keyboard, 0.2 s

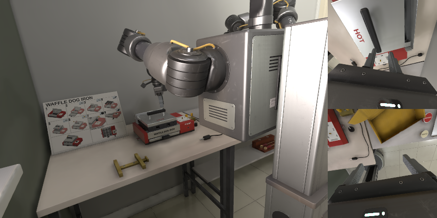R 385 140 1096, 0 100 0, 87 0 50, 110. L -36 265 1048, 8 99 10, 3 -11 99, 34. Base. Camera 452, -2 27 96, 100 9 0

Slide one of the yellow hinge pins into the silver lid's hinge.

L> d14 f1 w11 i5 e14 l1
